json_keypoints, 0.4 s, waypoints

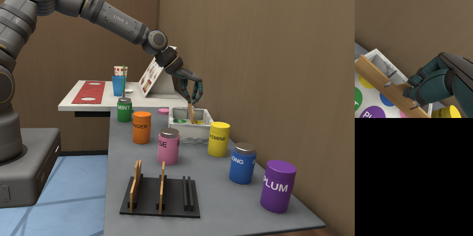R 580 174 113, 14 3 -99, 98 -17 13, 0, tips 12 33 104, 17 43 106, 1 43 105. Base. Camera 333 -606 293, 24 93 -29, 97 -23 7
{"arm": {"points": [564.1, 170.2, 231.4, 570.6, 175.2, 111.3, 590.1, 171.9, 113.9], "thumb": [11.7, 32.7, 104.1], "index": [17.1, 42.9, 105.7], "middle": [1.2, 43.1, 104.6]}, "base": [0.0, 0.0, 0.000]}

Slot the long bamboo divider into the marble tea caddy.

{"arm": {"points": [564.8, 170.2, 216.7, 571.3, 175.2, 96.6, 590.8, 171.9, 99.2], "thumb": [14.3, 61.6, 89.1], "index": [15.9, 21.2, 94.8], "middle": [3.7, 33.9, 99.4]}, "base": [0.0, -0.2, 0.000]}
